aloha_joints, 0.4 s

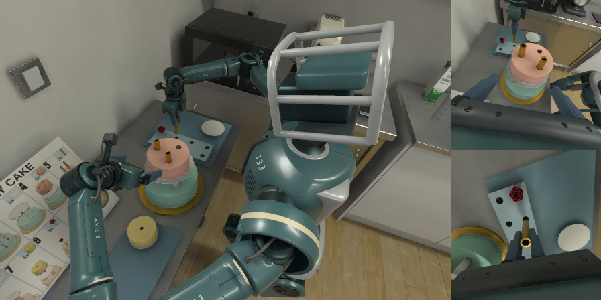R joints 97 46 -100 89 -86 86 46, 513 -254 953, 1 -2 -100, -6 -100 2, 16. L joints 87 55 -77 104 -53 65 131, 443 100 1080, -4 -77 -64, -100 6 -1, 110. Torso joints 385. Base. Camera 125 456 1642, 15 -67 -73, -94 -32 10
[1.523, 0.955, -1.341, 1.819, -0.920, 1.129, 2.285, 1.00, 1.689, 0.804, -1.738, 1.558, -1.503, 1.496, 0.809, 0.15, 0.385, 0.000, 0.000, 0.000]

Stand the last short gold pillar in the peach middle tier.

[1.524, 0.955, -1.340, 1.818, -0.920, 1.130, 2.286, 1.00, 1.859, 0.758, -1.685, 1.594, -1.374, 1.660, 0.896, 0.00, 0.384, 0.000, 0.000, 0.000]
